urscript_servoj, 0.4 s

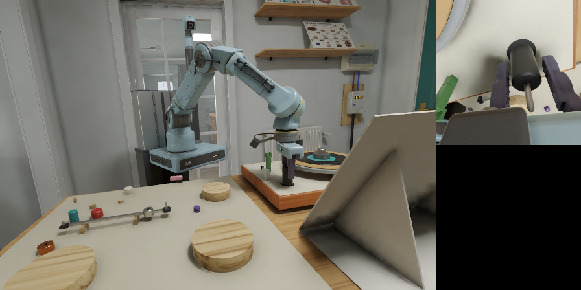R joints 12 53 18 80 -34 59 -52, 671 -16 89, 0 0 -100, 74 -67 0, 39. Torso joints 592. Base. Camera 968 -548 287, -73 65 -19, 67 74 -5
servoj([0.2011, 0.9216, 0.3098, 1.3911, -0.5990, 1.0246, -0.9114])
rq_move(118)
set_torso([0.592])
set_base([0.000, 0.000, 0.0000])

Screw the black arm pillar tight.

servoj([0.3362, 0.9491, 0.5059, 1.4138, -0.8105, 1.0651, -1.6875])
